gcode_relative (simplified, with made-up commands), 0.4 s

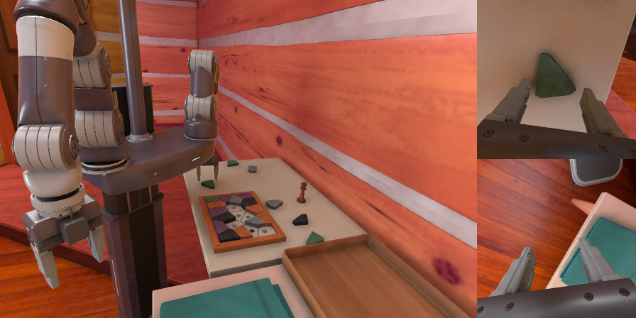R 306 -382 252, -1 0 -100, 1 100 0, 65. L -42 339 43, 0 0 -100, -66 -75 0, 74. Base. Camera 731 -504 614, -53 76 -38, 80 59 5

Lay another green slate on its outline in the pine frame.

T2 G91 G1 X0.0 Y-0.1 Z-10.4 A-0.1 B-0.1 C-0.4 S73.6
